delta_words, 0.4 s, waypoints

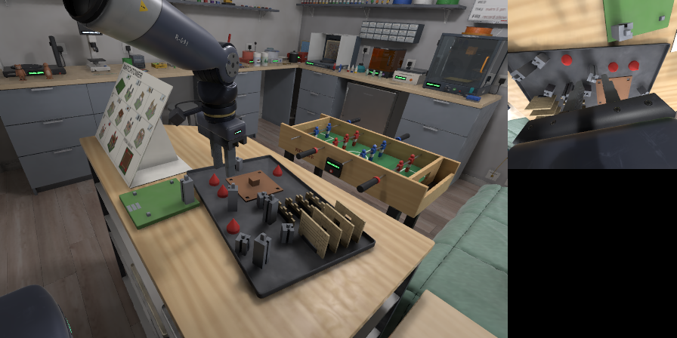R -50 295 519, 7 100 7, -67 0 74, 35. Base. Camera 429, 3 50 87, 100 -6 0

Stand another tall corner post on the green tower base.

R right 104 down 15 near 24 tipaway 4 ccw 4 tipright 5
